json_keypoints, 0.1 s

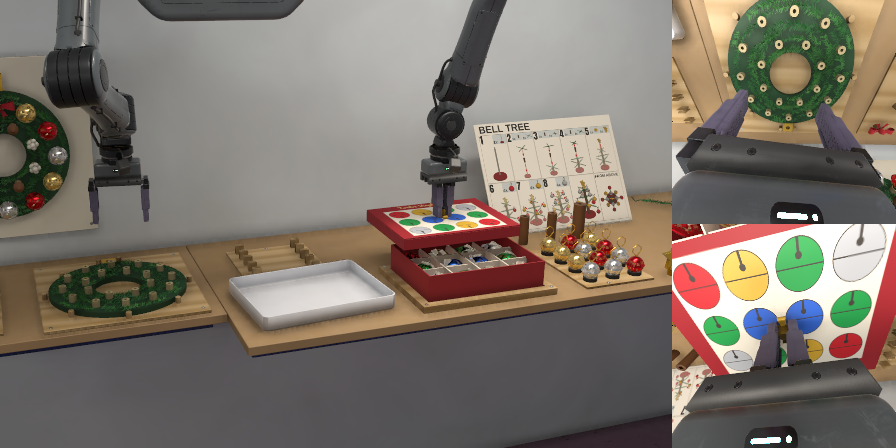R 136 -501 147, 0 0 -100, -17 99 0, 14. L 119 220 179, 0 0 -100, 0 100 0, 94. Base. Camera -1883 118 818, 93 -17 -32, -18 -98 0
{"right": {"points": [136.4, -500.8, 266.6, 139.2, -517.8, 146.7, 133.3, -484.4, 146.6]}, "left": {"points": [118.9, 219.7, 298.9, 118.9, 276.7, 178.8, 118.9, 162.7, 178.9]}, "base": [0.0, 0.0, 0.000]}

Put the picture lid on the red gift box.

{"right": {"points": [88.3, -519.4, 266.2, 89.8, -529.9, 146.3, 86.4, -509.6, 146.2]}, "base": [0.1, 0.0, 0.000]}
